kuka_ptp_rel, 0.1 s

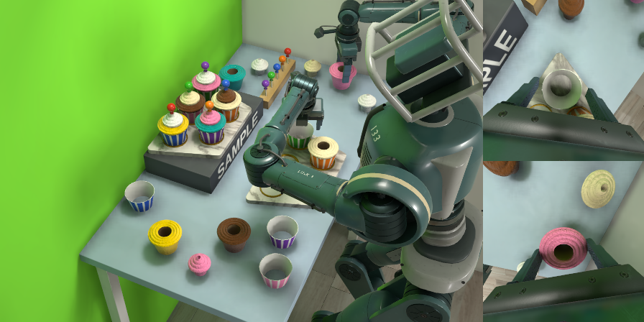R joints 89 91 -99 100 88 -80 -21, 361 -513 77, 0 0 -100, 49 -87 0, 84. L joints 79 -11 -90 79 71 -71 23, 388 -215 82, 12 -32 -94, -93 -37 0, 90. Torso joints 366. Base. Camera -69 1121 1381, 30 -63 -72, -91 -42 -2

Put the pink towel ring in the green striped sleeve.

R: PTP_REL {A1 0.74, A2 -0.55, A3 1.06, A4 2.40, A5 0.07, A6 -2.03, A7 3.39}
R: GRIP(81.2)
L: PTP_REL {A1 1.31, A2 2.11, A3 0.61, A4 3.38, A5 1.16, A6 -1.67, A7 2.03}
